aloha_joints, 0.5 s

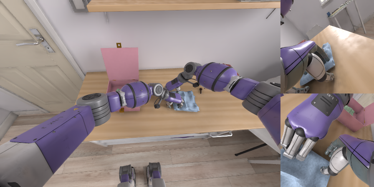R joints 81 47 -75 70 94 -63 -71, 510 -263 763, -2 -24 -97, 9 97 -24, 40, tips 15 19 124, 21 75 125, 4 74 125, -12 75 122. L joints 78 -5 -88 57 97 -35 -55, 415 -251 762, -2 -24 -97, 8 97 -24, 40, tips 15 -19 125, 21 -74 125, 4 -74 125, -12 -75 122. Torso joints 438. Base. Head -5 55. Camera 156 -6 1310, 57 -5 -82, -9 -100 0
[1.365, -0.088, -1.540, 0.993, 1.694, -0.606, -0.961, 0.42, 0.015, -0.019, 0.125, 0.021, -0.074, 0.125, 0.004, -0.074, 0.125, -0.012, -0.075, 0.122, 1.406, 0.812, -1.306, 1.218, 1.649, -1.096, -1.234, 0.42, 0.015, 0.019, 0.124, 0.021, 0.075, 0.125, 0.004, 0.074, 0.125, -0.012, 0.075, 0.122, 0.438, 0.000, 0.000, 0.000, -0.086, 0.961]

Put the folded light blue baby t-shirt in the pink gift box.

[1.358, -0.133, -1.531, 0.933, 1.697, -0.611, -0.984, 0.42, 0.015, -0.019, 0.125, 0.021, -0.074, 0.125, 0.004, -0.074, 0.125, -0.012, -0.075, 0.122, 1.399, 0.822, -1.295, 1.196, 1.660, -1.103, -1.270, 0.42, 0.015, 0.019, 0.124, 0.021, 0.075, 0.125, 0.004, 0.074, 0.125, -0.012, 0.075, 0.122, 0.438, 0.000, 0.000, 0.000, -0.087, 0.961]
